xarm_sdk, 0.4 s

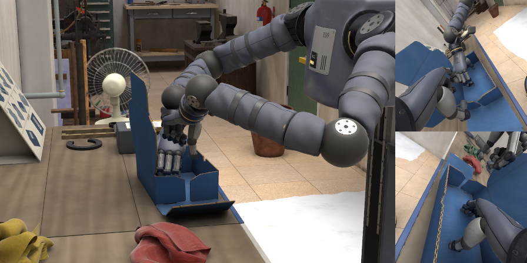R 492 -41 837, 2 2 -100, 34 94 2, 82, tips 15 -3 124, 21 94 125, 4 95 126, -12 95 121, -27 94 107. L 493 96 946, 3 -19 -98, -13 97 -19, 29, tips 16 -17 107, 16 -78 107, 6 -44 74, -10 -40 66, -21 -39 59. Base. Camera 818 1547 1372, -23 -94 -24, -97 24 0
right.set_servo_cartesian([491.8, -41.3, 836.6, 178.8, 0.6, 160.0])
right.set_gripper_position(729)
right.move_thumb(14.9, -2.6, 123.7)
right.move_index(21.2, 94.2, 125.2)
right.move_middle(4.2, 95.4, 125.6)
right.move_ring(-12.4, 94.7, 121.5)
right.move_little(-27.3, 94.3, 107.3)
left.set_servo_cartesian([493.2, 95.9, 946.1, -169.1, 0.4, -172.5])
left.set_gripper_position(259)
left.move_thumb(15.9, -16.5, 107.0)
left.move_index(15.9, -78.1, 107.4)
left.move_middle(6.0, -43.5, 74.2)
left.move_ring(-9.8, -39.8, 65.9)
left.move_little(-21.5, -38.9, 59.3)
base.move(0.0, 0.0, 0.0)

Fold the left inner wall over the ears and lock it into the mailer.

right.set_servo_cartesian([494.0, -40.4, 835.4, 178.9, 0.6, 160.0])
right.set_gripper_position(615)
right.move_thumb(14.8, 7.7, 124.7)
right.move_index(20.9, 93.3, 125.2)
right.move_middle(3.2, 90.9, 126.7)
right.move_ring(-12.3, 94.4, 121.3)
right.move_little(-27.6, 95.8, 107.1)
left.set_servo_cartesian([495.8, 96.1, 944.7, -168.9, 0.2, -172.5])
left.move_thumb(16.0, -16.0, 106.5)
left.move_index(15.7, -78.1, 107.4)
left.move_middle(6.0, -43.5, 74.3)
left.move_ring(-9.8, -39.7, 66.0)
left.move_little(-21.3, -38.9, 59.3)
